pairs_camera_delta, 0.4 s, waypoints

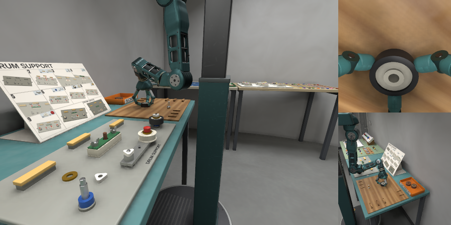R -145 -49 978, 1 96 28, -15 28 -95, 52, tips 0 -35 144, 29 17 140, -29 17 140. Base. Camera 234, -1 -96 -28

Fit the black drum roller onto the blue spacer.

position x=-47 y=-8 z=-43 rotation rx=-0.4 ry=-8.2 rz=-2.2 grip=-15 thumb thumb_x=+0 thumb_y=+5 thumb_z=-2 index index_x=-7 index_y=-4 index_z=-3 middle middle_x=+6 middle_y=-4 middle_z=-3 | base forward=+0 left=+0 turn_left=+0.0
